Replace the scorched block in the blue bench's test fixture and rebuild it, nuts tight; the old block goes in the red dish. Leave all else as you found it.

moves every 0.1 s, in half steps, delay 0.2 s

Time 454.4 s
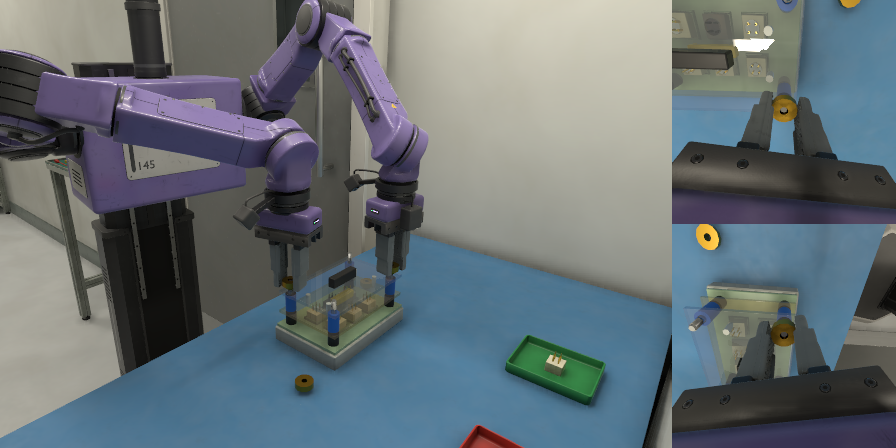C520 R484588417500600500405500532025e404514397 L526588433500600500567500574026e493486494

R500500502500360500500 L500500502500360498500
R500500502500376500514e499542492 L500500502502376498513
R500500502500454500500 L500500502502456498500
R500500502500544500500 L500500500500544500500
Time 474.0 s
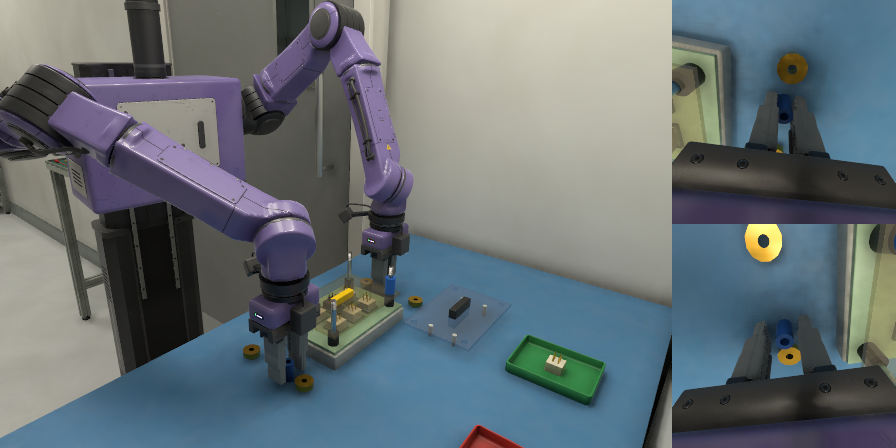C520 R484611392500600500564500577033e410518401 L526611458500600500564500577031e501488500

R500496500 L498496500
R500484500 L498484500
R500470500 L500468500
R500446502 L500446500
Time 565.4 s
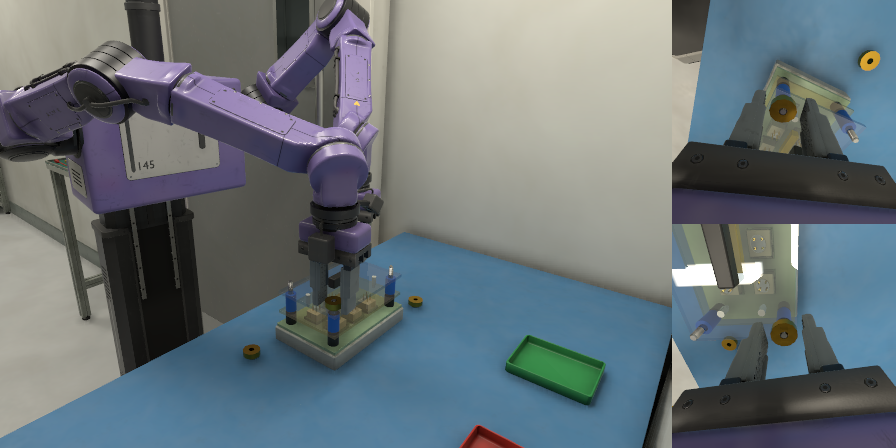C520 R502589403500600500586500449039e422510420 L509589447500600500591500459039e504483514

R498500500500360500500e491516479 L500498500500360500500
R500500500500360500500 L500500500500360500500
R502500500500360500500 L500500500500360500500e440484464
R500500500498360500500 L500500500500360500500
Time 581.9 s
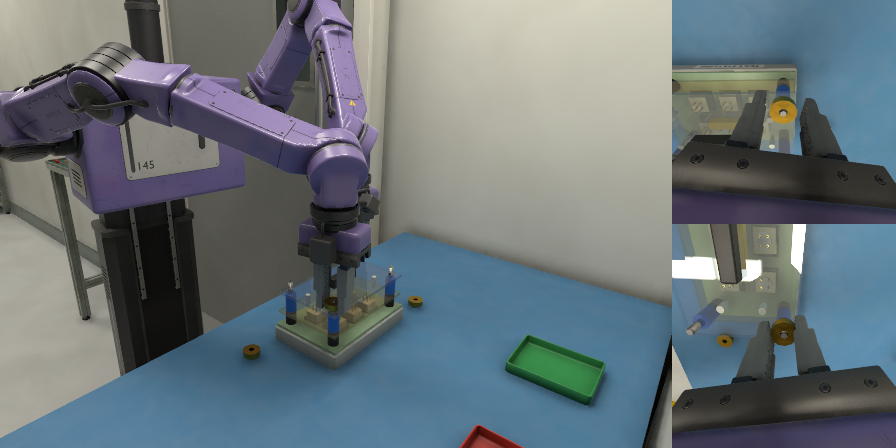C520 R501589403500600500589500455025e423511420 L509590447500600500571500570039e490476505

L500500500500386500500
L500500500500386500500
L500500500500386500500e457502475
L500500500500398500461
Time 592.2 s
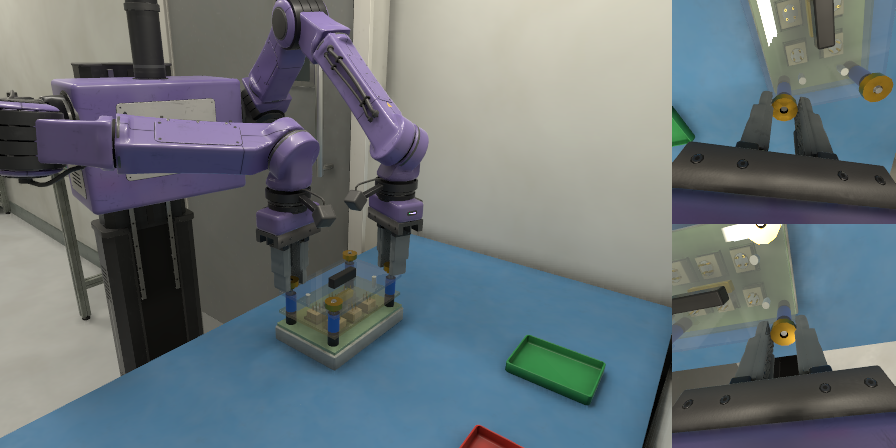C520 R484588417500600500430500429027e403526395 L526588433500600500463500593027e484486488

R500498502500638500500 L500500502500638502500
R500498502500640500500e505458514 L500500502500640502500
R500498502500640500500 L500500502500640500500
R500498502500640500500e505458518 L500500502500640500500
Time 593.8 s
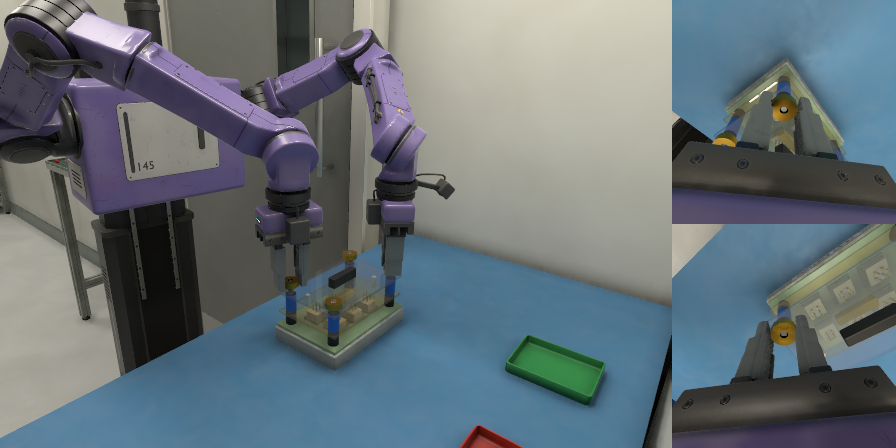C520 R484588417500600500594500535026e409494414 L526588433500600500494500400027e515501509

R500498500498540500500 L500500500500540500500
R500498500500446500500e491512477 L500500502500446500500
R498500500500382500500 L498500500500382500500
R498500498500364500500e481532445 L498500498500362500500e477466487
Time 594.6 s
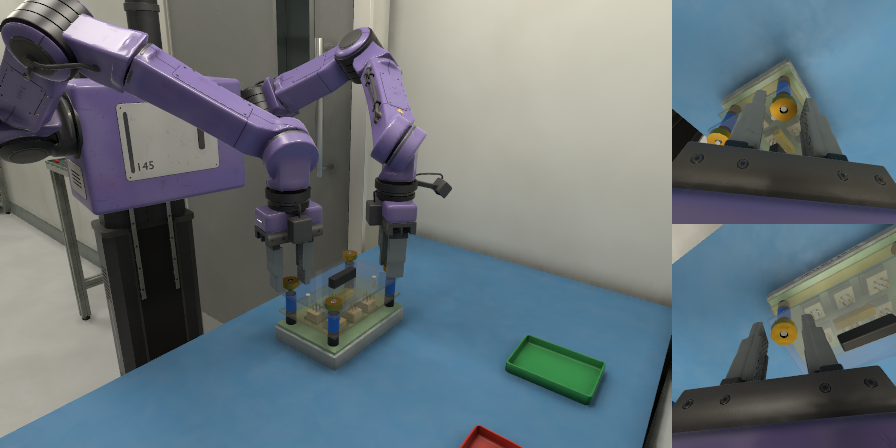C520 R484588417500600500578500563039e409495413 L526588432500600500526500403039e514500509

R500500498500362500500e489546459 L500498498500360500500e465470476
R500500500500362500500 L500498500500362500500
R500500500500360500500 L500498500500362500500
R500500502500360500500e492546471 L500498500500362500500
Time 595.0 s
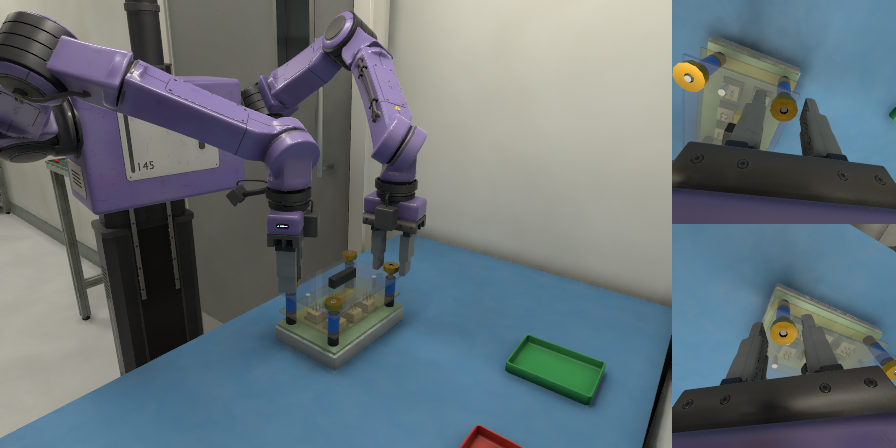C520 R484588417500600500499500600039e407502405 L526588433500600500592500461039e508494505

R500500500500360500500 L500500500500360500500
R500500500500362500500e492550475 L498500500500360500500
R500500500500362500500 L500500500500360500500
R500500500500362500500 L500500502500362500500
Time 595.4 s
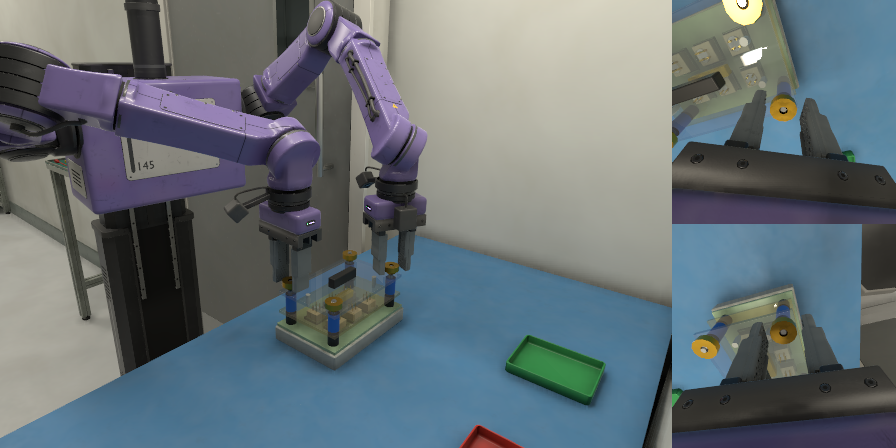C520 R484588417500600500421500561039e405511399 L526588433500600500588500547039e500489499

R500500500500360500500e495544486 L500500502500362500500e460494471
R500502500500360500500 L500498500500362500500
R500502500500360500500e493548488 L500500500500362502500
R500500500500378498461 L500500498500378500461
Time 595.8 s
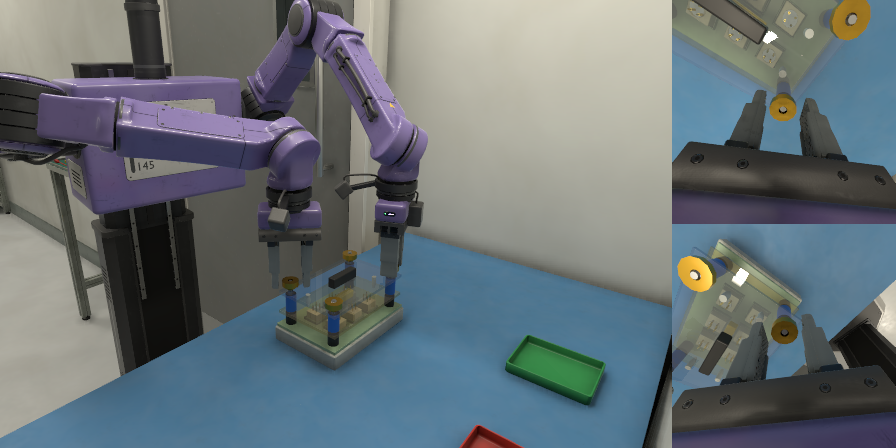C520 R484588417500600500403500477039e404519396 L526588433500600500518500598039e491486493

R500500500500460498500 L500500500500460500500
R500500502500554500500e498484502 L498500500500554500500
R500500502500618500500 L500500500500618500500
R500500502500638500500e505460510 L500500502500638500500
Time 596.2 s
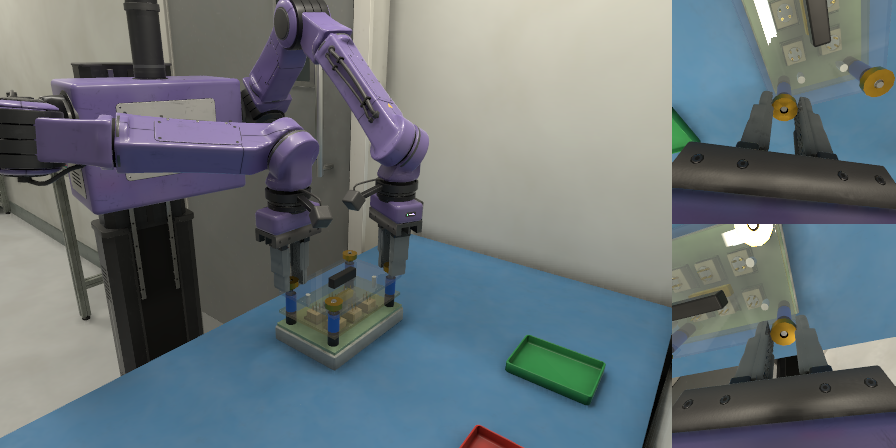C520 R484588417500600500428500430027e403525395 L526588433500600500465500594026e485486488

R500500502500640500500 L500500502500642502500
R500500502500640500500e505458514 L500500502500640502500
R500500502500640500500 L500500502500640502500
R500500502500640500500e507458518 L500500502500640500500
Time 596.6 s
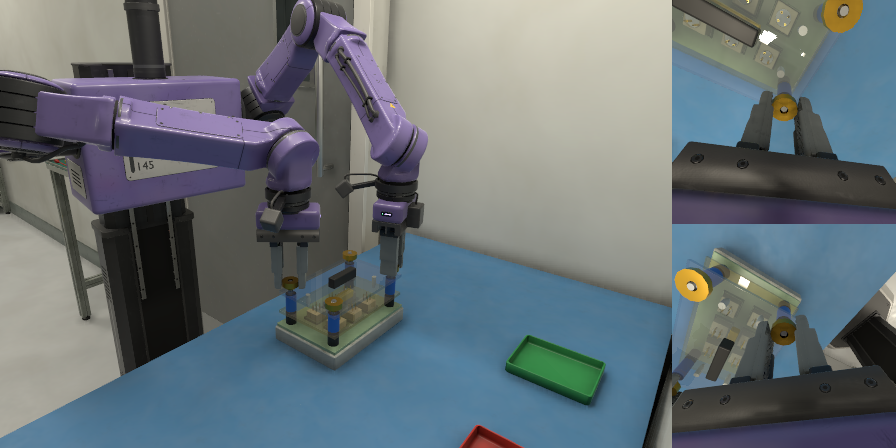C520 R484588417500600500400500509027e404518396 L526588432500600500549500587026e492486493

R500500502500640500500 L500500502500640500500
R500500502500640500500e508458525 L500500502500638500500
R502500502500640500500 L500500502500638500500
R502500502500640500500e510460531 L500500502500638500500e546534531
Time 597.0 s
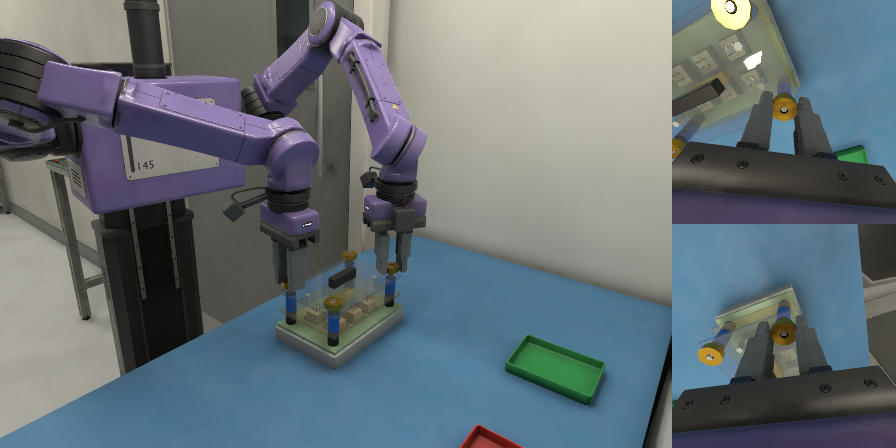C520 R484588417500600500445500584027e405510400 L526588432500600500599500516026e501489499

R502500502500638500500 L500500502500640500500
R502500502500638500500e512462535 L500500502500640500500
R502500500500640500500 L500500502500640500500
R502500500500640500500 L500498502500638500500
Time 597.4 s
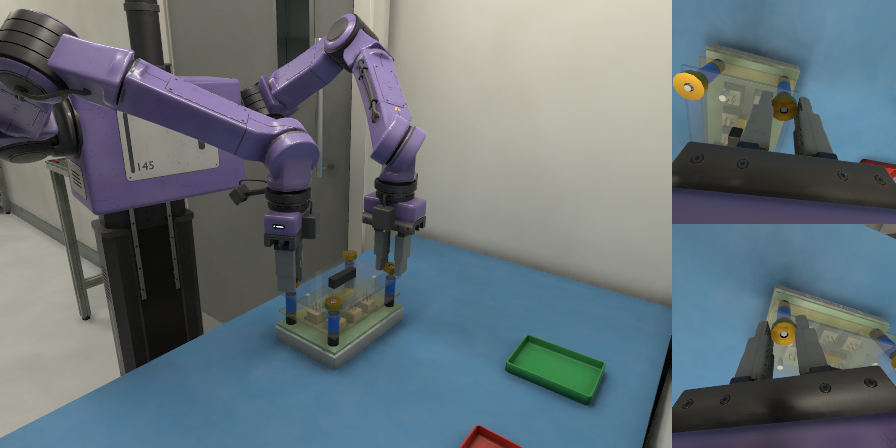C520 R484588417500600500531500595027e407502406 L526588432500600500574500433026e509495505

R502500500500640500500e513464545 L500498502500638500500e531540522
R500500500498638500500 L502498500500640500500
R500500500498638500500e515470549 L502498500500640500500
R500500500498622500512 L502498500500622500513
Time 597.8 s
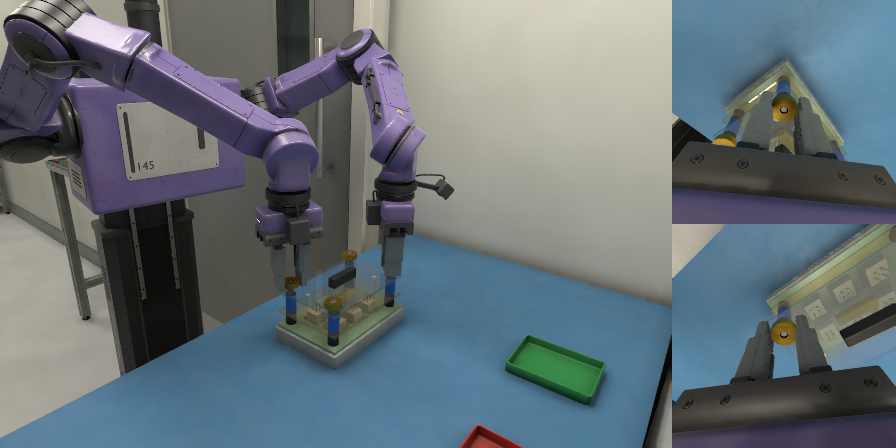C520 R484588417500600501594500535027e409494414 L526588433500600500494500400026e515501510

R500500500500540500500 L502498500500540500500
R500500500500446500500e493512478 L500500500500446500500e492488494
R500500498500382500500 L496502500500382500500
R498500498500364500500 L496500498500362500500
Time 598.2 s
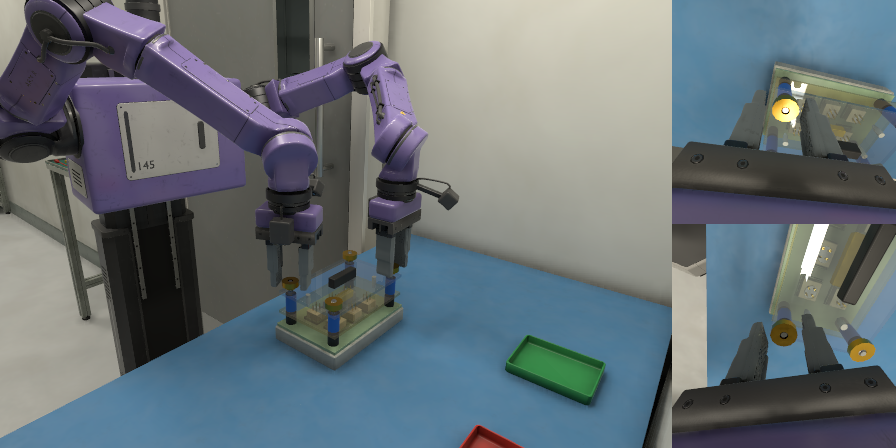C520 R484588418500600500598500482039e412490421 L527588433500600500444500417039e519506512

R500500500500360500500e483534451 L498500500500360500500
R500498502500360500500 L500498502500360500500
R500500500500360500500e485542453 L502500502500362500500e469468478
R500500498500362500500 L500500500500362500500
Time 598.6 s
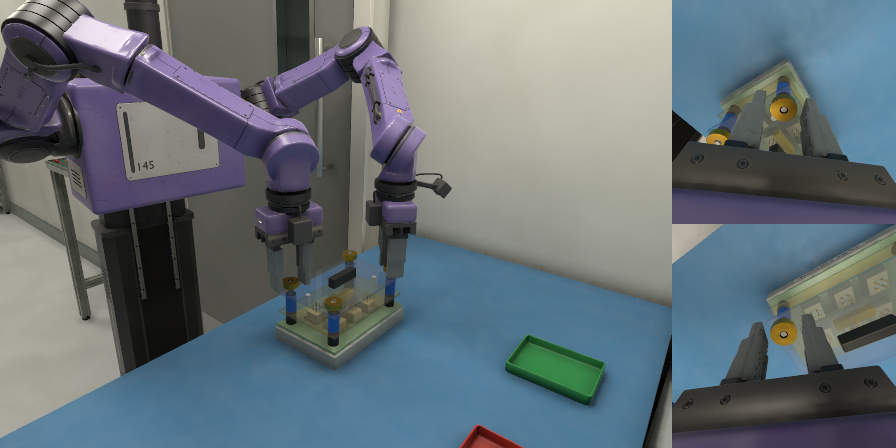C520 R484588417500600500577500563039e409495413 L526588433500600500526499404039e514500509

R500500498500362498500e486544461 L500500500500360502500
R500500500500362498500 L500498500500360500500
R500500500500360500500e488546467 L500498500500360500500
R500500502500360500500 L500498500500362500500
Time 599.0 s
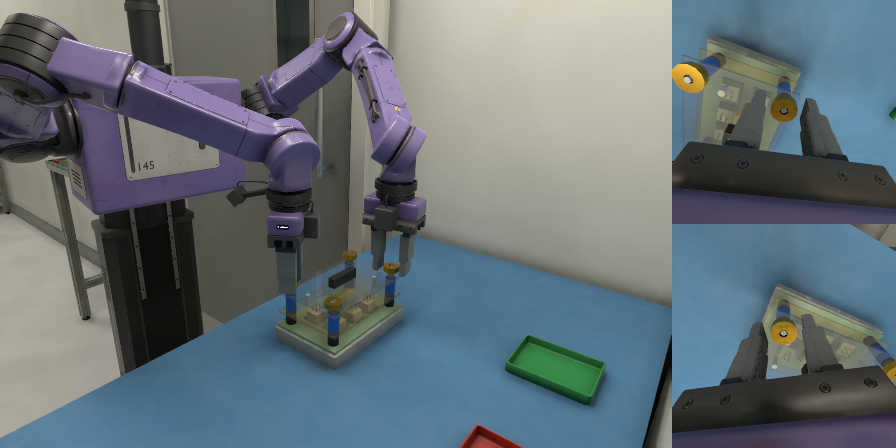C520 R484588417500600500499500600039e407503405 L526588433500600500592500460039e508494505

R500500500500362500500e494546476 L500500500500362502500
R500500500500362500500 L500500500500362502500
R500500500500362500500e493546480 L500500500500360500500e458486469
R500500500500360500500 L500498500500360500500
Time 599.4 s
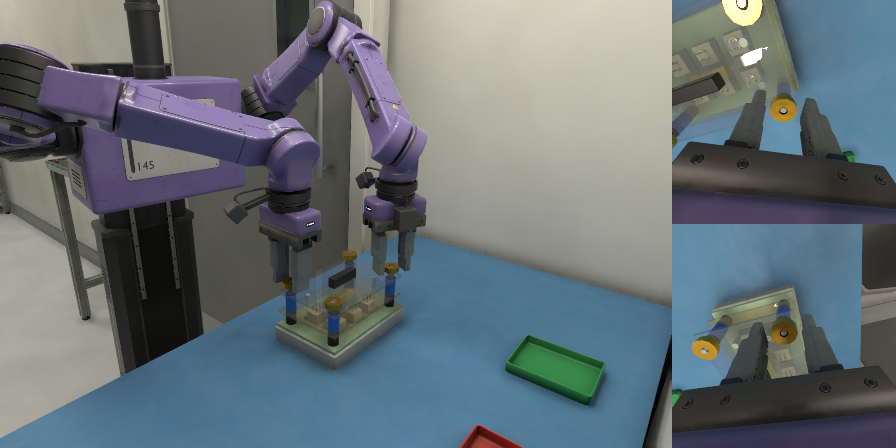C520 R484588417500600500421500562039e405511399 L526588433500600500588500547039e500489499

R500500500500360500500e495544486 L500500500500362500500
R500500500500360498500 L500500500500362500500
R500500500500362498500e493546488 L500500500500362500500
R498500500500370500500 L498498500500370500500
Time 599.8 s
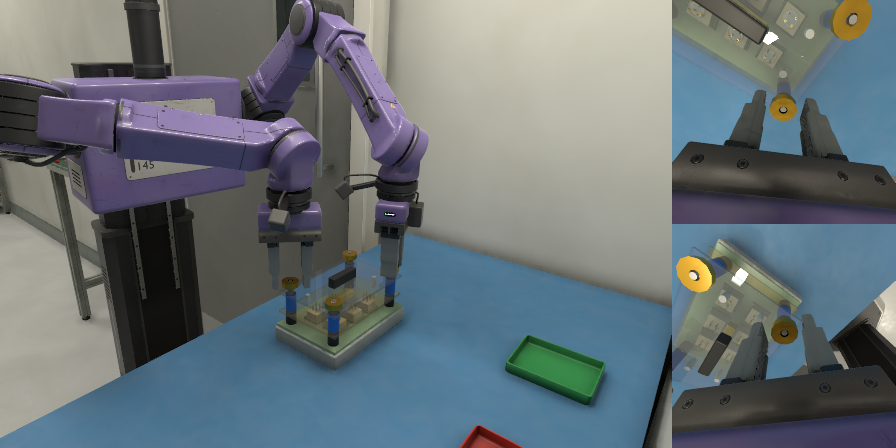C520 R484588417499600500403500476039e404519396 L526588433500600500518500598039e492486493

R498500502498410500500 L498500500500410500500
R500500500 L500500500
hold
L502500500500500500500
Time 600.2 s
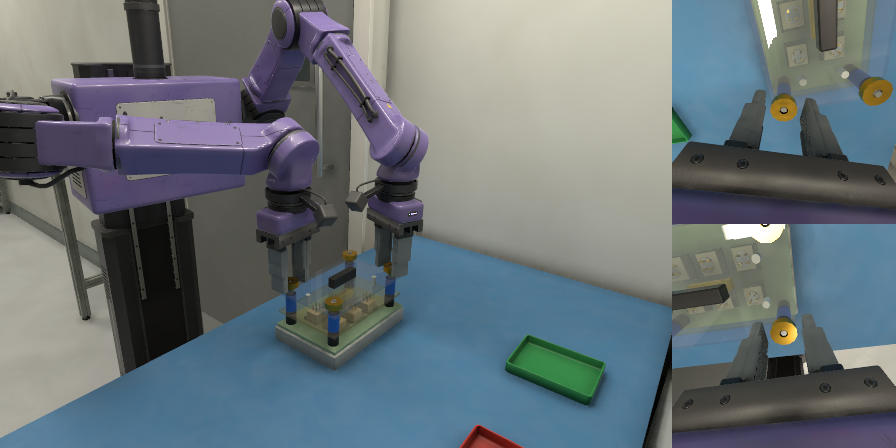C520 R484588417500600500442500419039e403526395 L526588432500600500449500586039e484486488

L500500500
R500500500500508500461 L500500500500508500461
R500500502500550500500e500488502 L498500502500550500500
R500500502500596500500 L500500502500598500500
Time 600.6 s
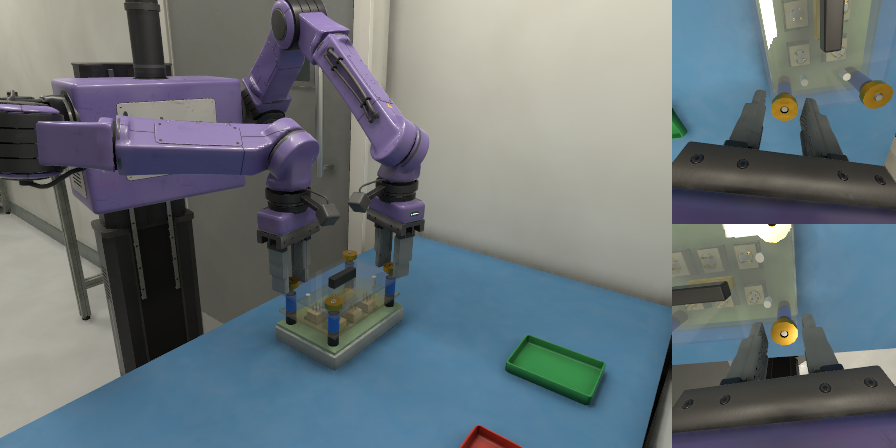C520 R484588417500600500443500418039e403526395 L526588433500600500448500585039e483486487

R500500502502628500500e502466506 L500500502500628500500
R500500502500638500500 L500500500500638500500
R500500502500640500500e501462510 L500500500500640500500
R500500502500640500500 L500500500500640500500
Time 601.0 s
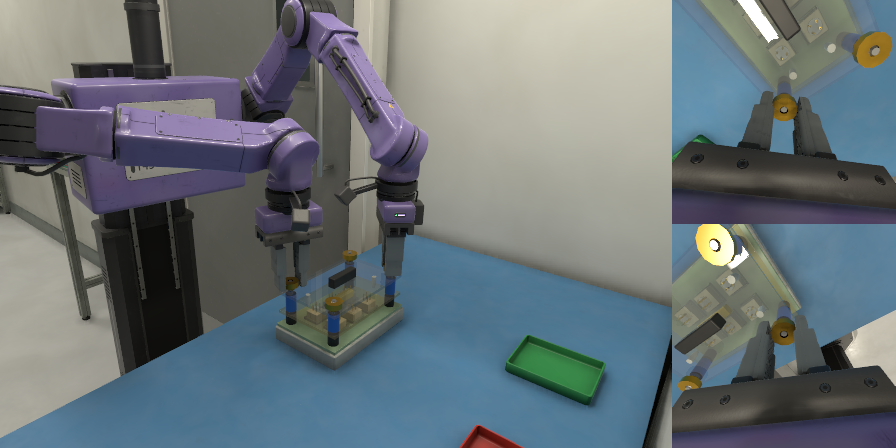C520 R484588417500600500406500465025e403522395 L526588433500600500506500600025e488486491

R500500502500638500500 L500500502500638500500e552514535
R500500502500638500500 L500500502500638500500
R500500502500640500500e507458520 L500500502500640500500
R500500502500640500500 L500500502500640500500
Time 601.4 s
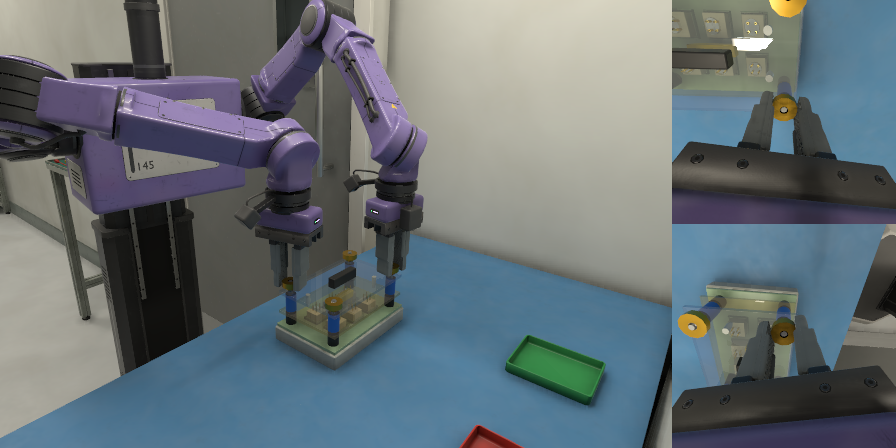C520 R484588417500600500414500551025e404514398 L526588432500600500582500557025e497488497

R500500502500640500500e508462525 L500500502502640500500
R500500502500640500500 L500500502500638500500
R502500502500640500500 L500500502500638500500
R502500502500640500500e512460537 L500500502500638500500e538536526
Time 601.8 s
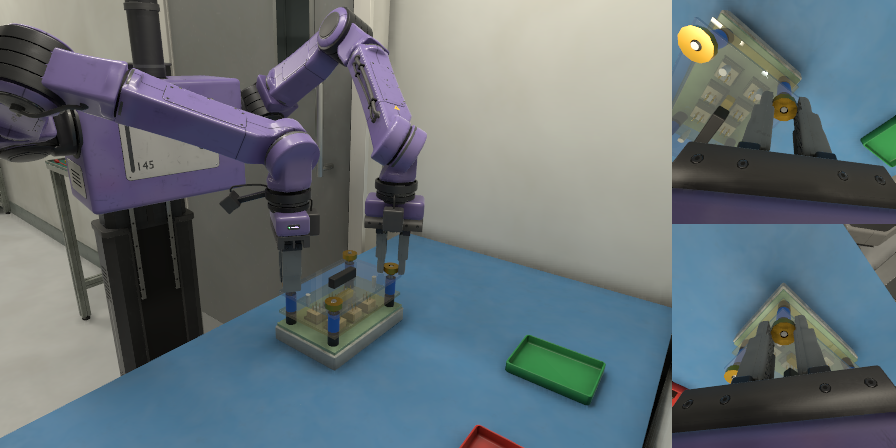C520 R484588417500600500487500599025e406506402 L526588432500600500596500471025e505492503

R500500500500638500500 L500500502500640500500
R500500500500638500500e512464539 L500500500500640500500
R500500500500638500500 L500500500500640500500
R500500500500640500500e515468547 L500500500500638500500
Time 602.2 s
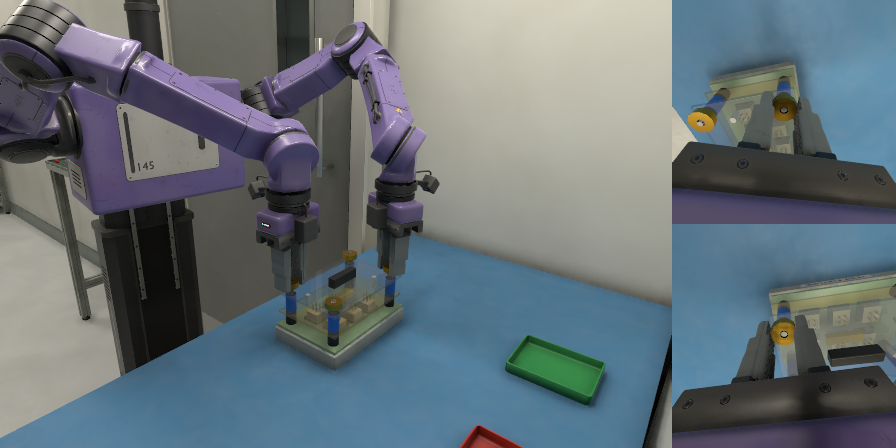C520 R484588417500600500569500572025e408498409 L526588433500600500537500407025e512498508

R500500500498640500500 L500500500500638500500
R500500500498624500514 L500500500500622500514e523538517
R500500500500540500500 L500500500500540500500
R500500500500444500500e494514474 L500500500500446500500
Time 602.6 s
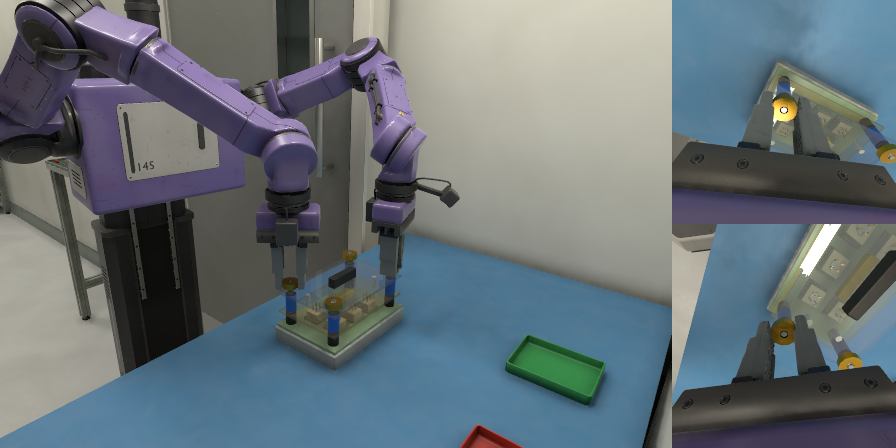C520 R484588417500600500600500491025e410492418 L526588433500600500452500412025e517505511

R500500498500382500500 L498500500500382500500
R498500498500364500500e483534447 L498500498500364500500
R500498500500360500500 L500498500500360500500
R500498502500360500500 L500498502500360500500
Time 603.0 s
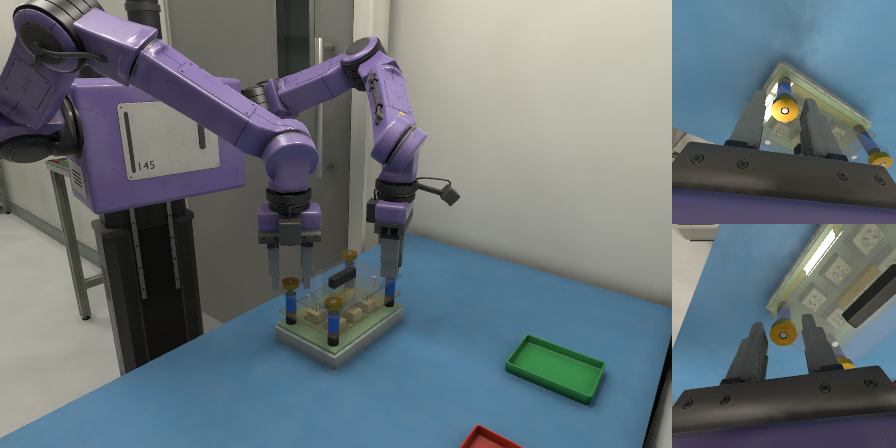C520 R484588417500600500597500523039e410493417 L526588433500600500482500402039e517504511

R502500500500360500500e487540455 L500498502500360500500e469464478
R500500500500360500500 L500500500500360500500
R500500498500362500500e486544461 L500500498500362500500
R500500500500362500500 L500500498500362500500
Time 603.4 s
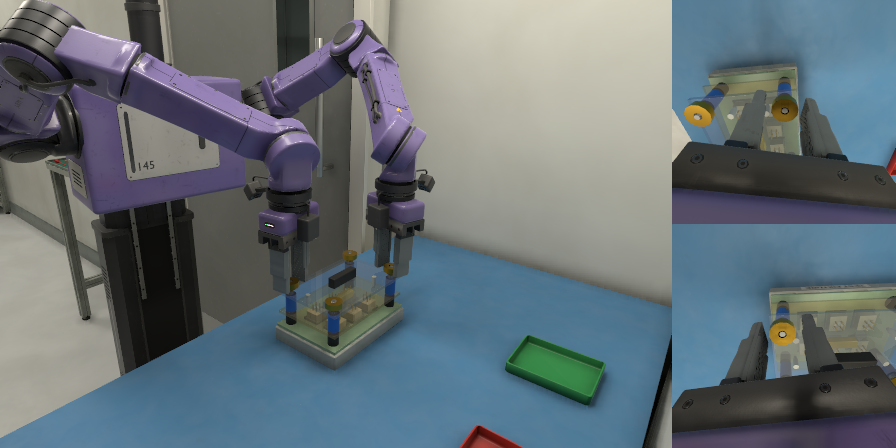C520 R484588418500600500542500591039e408499408 L526588433500600500566500425039e512497507

R500500500500362500500e490546469 L500498500500360500500
R500500500500360500500 L500498502500360500500
R498500500500360498500e490546473 L500500502500362500500
R500500500500362498500 L500500500500362500500
